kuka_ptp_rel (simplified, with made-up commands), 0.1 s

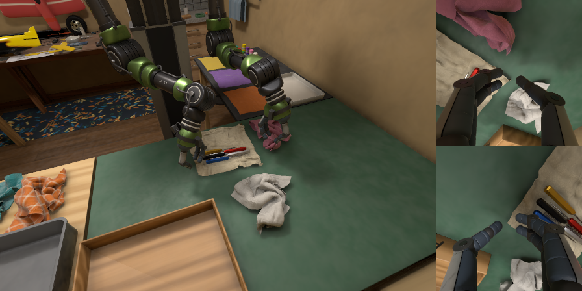R joints -34 14 74 -40 -88 -90, 511 -16 71, -1 -1 -100, -58 82 0, 22, tips 0 -20 145, 12 19 147, -12 19 146. L joints 4 1 97 -16 -61 -154, 533 279 111, 0 0 -100, 90 44 0, 22, tips 0 20 146, 12 -19 146, -12 -19 147. Torso joints 737. Base. Camera 985 -63 600, -69 21 -70, 32 95 -4

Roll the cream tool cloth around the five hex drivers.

R: PTP_REL {A1 0.11, A2 -0.81, A3 1.13, A4 0.88, A5 3.62, A6 -5.13}
L: PTP_REL {A1 -0.40, A2 0.29, A3 -1.15, A4 0.33, A5 0.92, A6 -0.49}
L: GRIP(22.2)
